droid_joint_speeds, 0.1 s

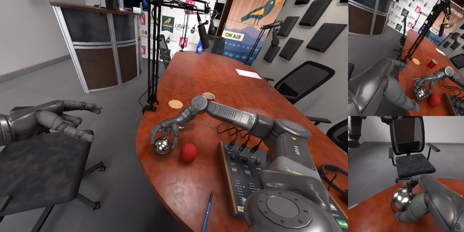R joints 60 79 -53 106 127 -60 -14, 424 -266 55, -38 48 -79, 79 62 0, 70, tips 15 5 124, 24 89 125, 7 91 125, -10 42 56, -22 41 51. L joints 68 23 -36 111 75 -66 68, 483 -61 229, -34 -83 -44, -93 36 4, 96, tips 15 11 123, 24 -104 125, 6 -104 125, -10 -40 66, -21 -39 60. Torso joints 148. Camera 176 -58 482, 55 -54 -64, -61 -78 14

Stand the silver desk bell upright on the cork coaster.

[0.11, -0.01, 0.11, -0.52, -0.06, -0.03, 0.25, 0.43, 0.000, 0.000, 0.000, 0.000, 0.000, 0.000, 0.000, 0.000, 0.000, 0.000, 0.000, 0.000, 0.000, 0.000, 0.000, 0.00, 0.00, 0.00, 0.00, 0.00, 0.00, -0.01, 0.00, 0.000, 0.000, 0.000, 0.000, 0.000, 0.000, 0.000, 0.000, 0.000, 0.000, 0.000, 0.000, 0.000, 0.000, 0.000, 0.000]
